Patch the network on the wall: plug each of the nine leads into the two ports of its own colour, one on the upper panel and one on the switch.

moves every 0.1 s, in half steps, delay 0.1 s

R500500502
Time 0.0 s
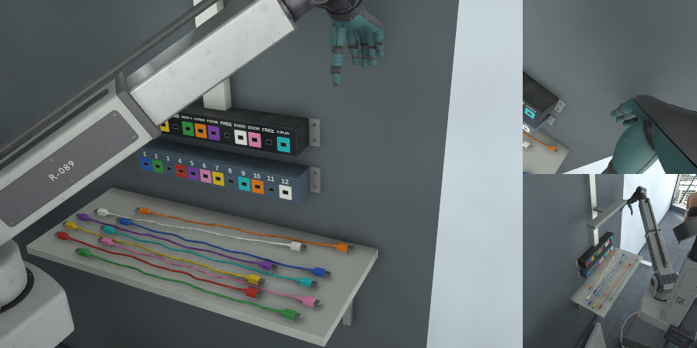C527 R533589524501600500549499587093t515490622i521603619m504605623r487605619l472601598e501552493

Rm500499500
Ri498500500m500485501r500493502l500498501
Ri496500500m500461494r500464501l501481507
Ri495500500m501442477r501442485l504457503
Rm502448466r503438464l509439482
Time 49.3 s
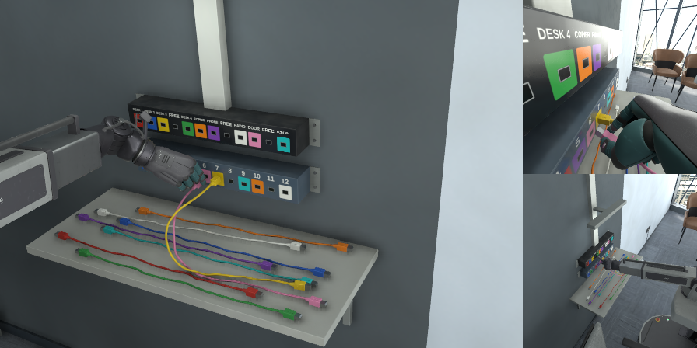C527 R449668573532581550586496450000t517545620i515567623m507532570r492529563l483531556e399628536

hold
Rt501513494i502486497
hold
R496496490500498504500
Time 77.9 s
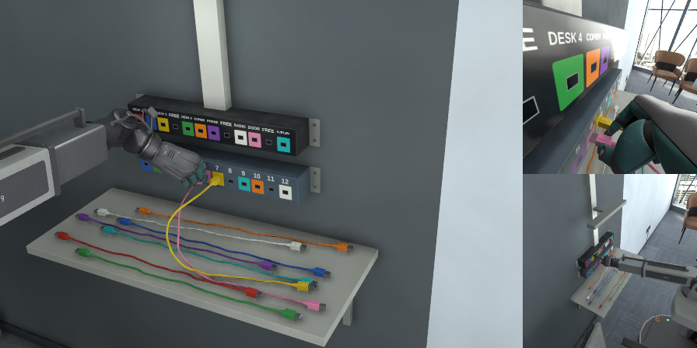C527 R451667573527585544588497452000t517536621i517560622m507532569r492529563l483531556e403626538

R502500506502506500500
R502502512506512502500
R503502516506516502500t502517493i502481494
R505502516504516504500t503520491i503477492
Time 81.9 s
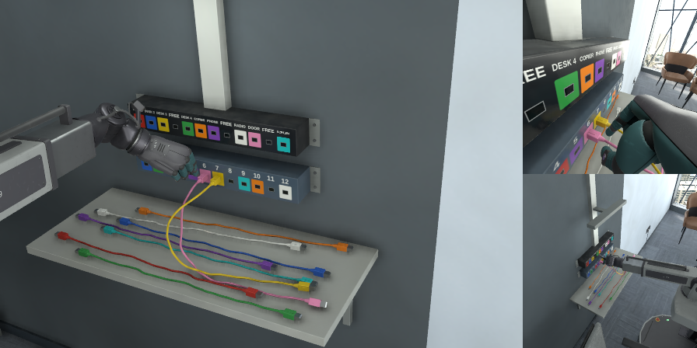C527 R444661571522584549593497463001t511534620i515567623m507532571r492529566l483531558e398621532

R447536520502460502500t503495502m500500508l500501510
R447536522502460502500m499502507r500501505
R445532520502460502500m499503507r499501503l500501506
R445530518502460502500r499501503
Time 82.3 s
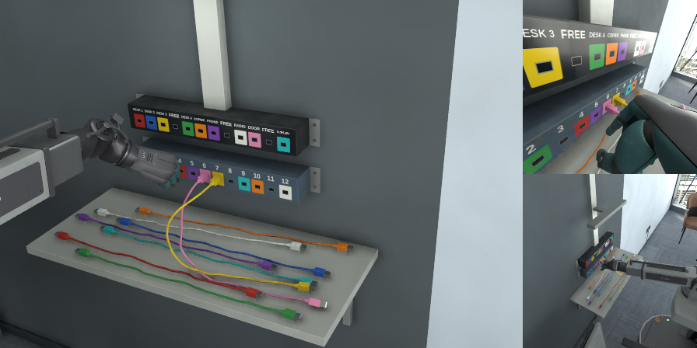C527 R432668575507584554599498490008t514528622i515568623m507534582r492530575l482532567e393625525

R445528516502460502500m500501503
R443528516502460502500r500501501
R441526516502460504500m500500501l500501501
R441524516502460504500
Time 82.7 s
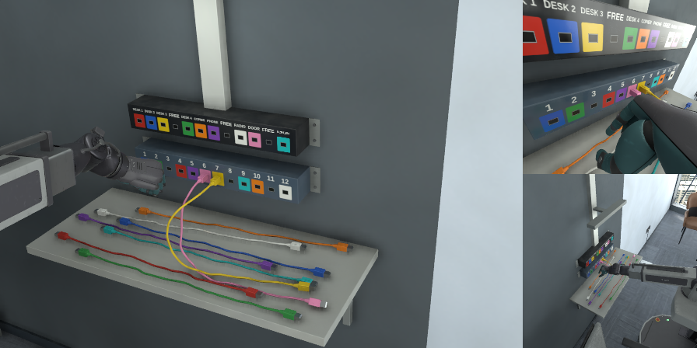C527 R419674579491583555598499518009t515528622i515568623m506536586r491531578l482532570e390630521

R441526516502460502500
R441526518502460502500
R441526518502458504500
R443528518502458504500
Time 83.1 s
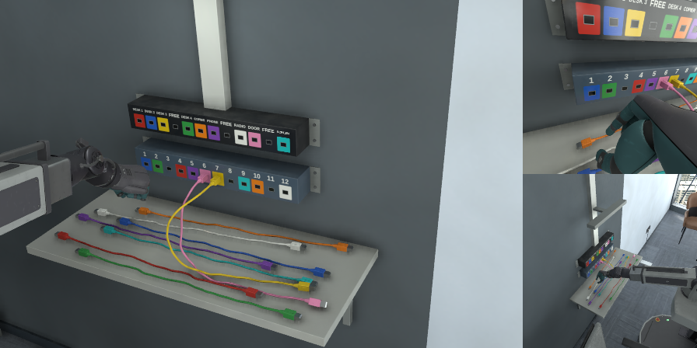C527 R405679582475583550589500545009t515528622i515568623m506536586r491531578l482532571e388635519

R445528518502460502500
R443530520502460502500
R445532518500460504500
R449536518500460504500
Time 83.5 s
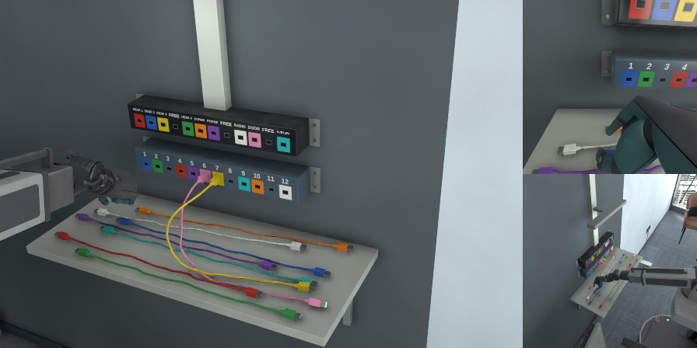C527 R393685586461582542573500568009t515528622i515568623m506536586r491531578l482532571e387640520

R453540516502460504500
R458542515502462504500
R470536513502468502500
R482528509500476502500
